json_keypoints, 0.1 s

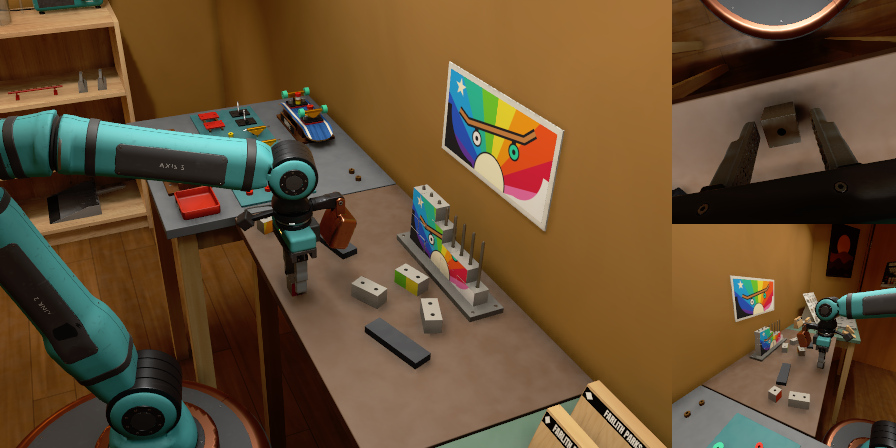R 345 -119 30, 0 0 -100, 17 98 0, 50. Camera -141 -1042 801, 45 72 -53, 85 -53 0
{"arm": {"points": [345.5, -119.0, 149.9, 339.3, -153.5, 29.9, 351.6, -84.4, 30.0]}}

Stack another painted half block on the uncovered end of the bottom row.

{"arm": {"points": [345.5, -119.7, 149.2, 342.9, -134.5, 29.2, 348.2, -104.8, 29.2]}}
